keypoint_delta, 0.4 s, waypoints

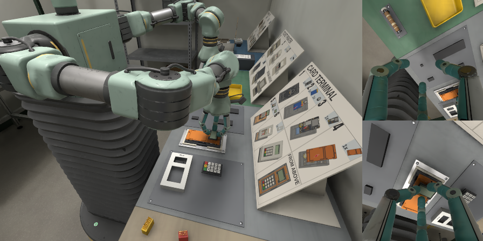R 108 434 518, -2 100 -2, -29 -2 -96, 21, tips 0 -14 145, 19 8 147, -19 8 147. L 113 352 789, 0 100 0, 97 0 -25, 62, tips 0 39 147, 34 -19 147, -34 -20 147. Base. Camera 486, -2 60 80, 100 3 0

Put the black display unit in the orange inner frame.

R500503500496500487504500515t500506498i485494494m515494494 L500500500505499499496499501t500500500i500500500m499500500 B500500500
